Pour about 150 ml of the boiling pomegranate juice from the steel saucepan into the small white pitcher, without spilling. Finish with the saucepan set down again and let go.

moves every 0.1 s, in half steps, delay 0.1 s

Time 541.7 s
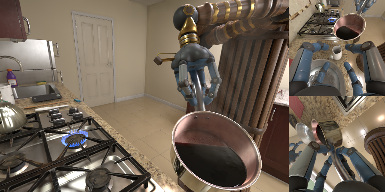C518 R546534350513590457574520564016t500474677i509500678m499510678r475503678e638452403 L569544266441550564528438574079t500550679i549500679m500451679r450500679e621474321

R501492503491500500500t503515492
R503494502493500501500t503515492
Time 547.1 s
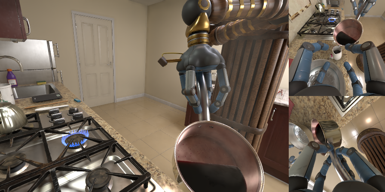C518 R548537345510595472572512569017t500472678i507499677m497508677r474500678e638455402 L569544266441550564528438574079t500550679i549500679m500451679r450500679e621474321

Rt502518491
Rt502518491
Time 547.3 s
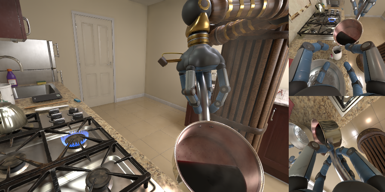C518 R548537345510595472572512569017t500472678i507499677m497508677r474500678e638455402 L569544266441550564528438574079t500550679i549500679m500451679r450500679e621474321

Rt502518491m501459463r526497487
Rt502518491
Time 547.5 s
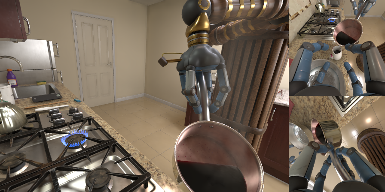C518 R548537345510595472572512569017t500472678i507499677m497508677r474500678e638455402 L569544266441550564528438574079t500550679i549500679m500451679r450500679e621474321

Rt502518491
Rt502518491i460499464r526497486
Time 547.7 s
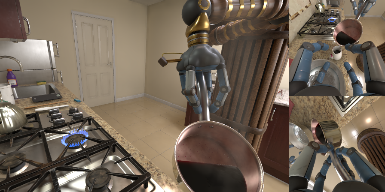C518 R548537345510595472572512569017t500472678i507500677m497509677r474500679e638455402 L569544266441550564528438574079t500550679i549500679m500451679r450500679e621474321

Rt502518491
Rt502518491
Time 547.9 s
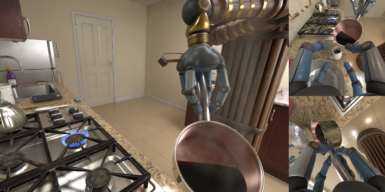C518 R548537345510595472572512569017t500472678i507499677m497508677r474500679e638455402 L569544266441550564528438574079t500550679i549500679m500451679r450500679e621474321

R502490505491500500500t502518491m502459463
Rt502518491
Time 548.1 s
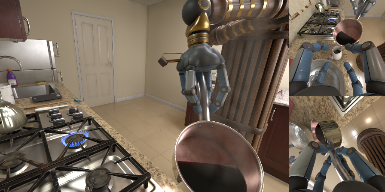C518 R548537345511595472572512569017t500472678i508499677m497508677r474500679e638455402 L569544266441550564528438574079t500550679i549500679m500451679r450500679e621474321

Rt502518491
Rt502518491
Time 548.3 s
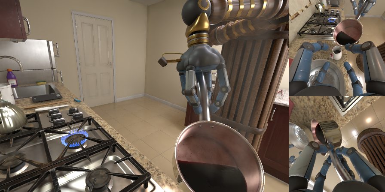C518 R548537345511595472572512569017t500472678i508499677m497508677r474500679e638455402 L569544266441550564528438574079t500550679i549500679m500451679r450500679e621474321

Rt502518491
Rt502518491r525498487
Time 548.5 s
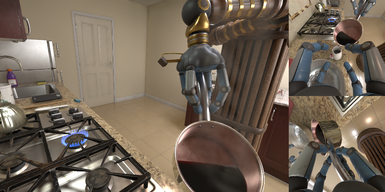C518 R548537345511595472572512569017t500472678i508499677m497508677r474500679e638455402 L569544266441550564528438574079t500550679i549500679m500451679r450500679e621474321

Rt502518491
Rt502518491i460498464
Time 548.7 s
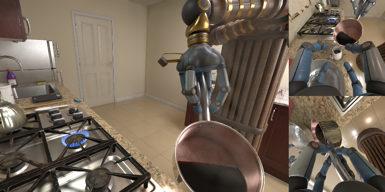C518 R548537345511595472572512569017t500472678i508499677m497508677r474500679e638455402 L569544266441550564528438574079t500550679i549500679m500451679r450500679e621474321

Rt502518491
Rt502518491
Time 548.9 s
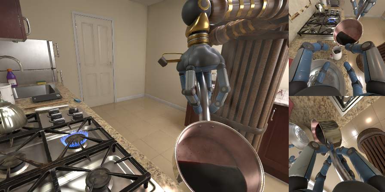C518 R548537345511595472572512569017t500472678i508499677m497508677r474500679e638455402 L569544266441550564528438574079t500550679i549500679m500451679r450500679e621474321

Rt502518491
Rt502518491
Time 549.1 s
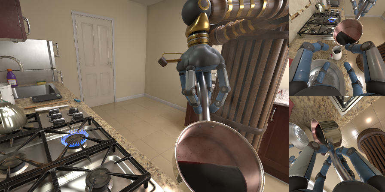C518 R548537345511595472572512569017t500472678i508499677m497508677r474500679e638455402 L569544266441550564528438574079t500550679i549500679m500451679r450500679e621474321

Rt502518491
Rt502518491
